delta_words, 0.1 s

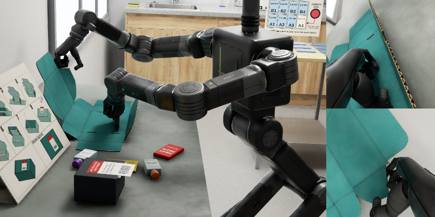R -346 491 1954, 14 99 -4, -87 10 -49, 30, tips 16 15 107, 16 78 108, 6 44 75, -10 40 66, -21 39 59. L -141 641 1779, -7 100 -3, 9 -2 -100, 30, tips 16 -16 107, 16 -77 107, 6 -44 75, -10 -40 66, -21 -39 60. Base. Camera 1490, 1 30 95, 100 -4 0

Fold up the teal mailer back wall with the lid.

R right 16 up 10 away 3 tipnear 6 ccw 15 tipleft 1 close 1t500500500i501499499m500500500r500500501l500500500 L down 16 near 2 tipnear 1 open 12t500505500i497486505m500500500r500500500l501500500 B500500500
